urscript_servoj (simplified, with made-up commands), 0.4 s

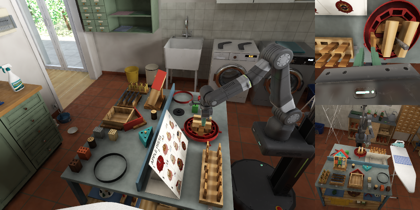R joints -15 35 83 0 62 16, 561 66 190, 0 0 -100, -3 -100 0, 18. Torso joints 467. Base. Camera 720 960 979, 12 -80 -59, -99 -12 -4
servoj([-0.2592, 0.6125, 1.4474, 0.0027, 1.0837, 0.2865])
rq_move(214)
set_torso([0.467])
set_base([0.000, 0.000, 0.0000])

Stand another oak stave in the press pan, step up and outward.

servoj([-0.4633, 0.6053, 1.4387, 0.0064, 1.0964, -0.0208])
rq_move(195)
set_base([0.000, 0.000, -0.0001])
